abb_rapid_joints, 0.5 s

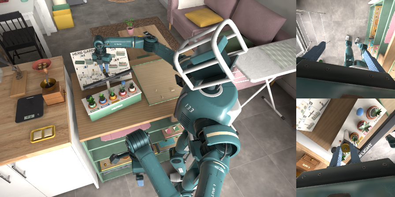R joints 93 55 -86 61 -92 96 114, 544 -466 307, 1 -1 -100, -95 32 -1, 23. L joints 113 64 -87 124 -68 104 -117, 339 250 397, 0 0 -100, 0 -100 0, 110. Torso joints 492. Base. Camera 319 583 1174, -3 -66 -75, -100 7 -2
T_ROB_R: MoveAbsJ [93.4,55.2,-85.8,60.6,-92.2,96.3,113.7], vmax, fine, tool0;
T_ROB_R: g_MoveTo 23.3;
T_ROB_L: MoveAbsJ [112.8,64.2,-86.9,124.1,-68.1,103.6,-117.2], vmax, fine, tool0;
T_ROB_L: g_MoveTo 110.0;
Set_torso [491.6];
Set_base [0.0,0.0,0.0];

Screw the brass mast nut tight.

T_ROB_R: MoveAbsJ [93.4,54.7,-85.8,58.8,-92.8,95.7,111.9], vmax, fine, tool0;
T_ROB_R: g_MoveTo 0.2;
T_ROB_L: MoveAbsJ [112.8,64.1,-87.0,124.1,-68.1,103.6,-117.1], vmax, fine, tool0;
Set_base [0.0,-0.1,0.0];
